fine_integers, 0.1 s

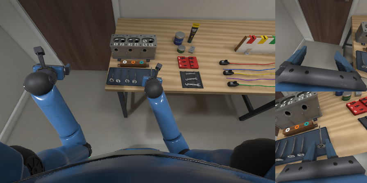R 546 -91 64, 76 -7 -65, -14 -99 -7, 30. L 513 366 211, 80 29 -53, 15 -94 -29, 94. Camera 97 -2 671, 51 -1 -86, -3 -100 0
54580,-9071,6367,-28379,2510,-13201,3038,51332,36564,21141,-24890,38,-12963,9400

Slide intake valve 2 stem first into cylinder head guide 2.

55874,-7121,9870,-27034,5868,-12069,39,51368,36599,21101,-24897,36,-12958,9400
